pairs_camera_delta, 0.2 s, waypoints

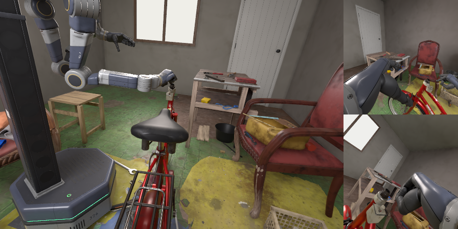R -5 -187 993, 40 31 86, 46 -88 11, 0, tips 26 44 80, 18 46 124, 6 44 75, -10 40 66, -22 39 60. L -295 -441 1092, 63 77 -6, -72 55 -43, 96, tips 15 12 123, 21 -106 124, 4 -106 125, -13 -107 122, -28 -104 102. Camera 989, 8 -92 -39

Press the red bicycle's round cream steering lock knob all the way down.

R: position x=-2 y=+10 z=+12 rotation rx=-2.3 ry=-2.2 rz=-3.5 thumb thumb_x=+0 thumb_y=+1 thumb_z=-1 index index_x=-3 index_y=+3 index_z=+0 middle middle_x=+0 middle_y=+0 middle_z=+0 ring ring_x=+0 ring_y=+0 ring_z=+0 little little_x=+0 little_y=+0 little_z=+0 | L: position x=+0 y=+0 z=+0
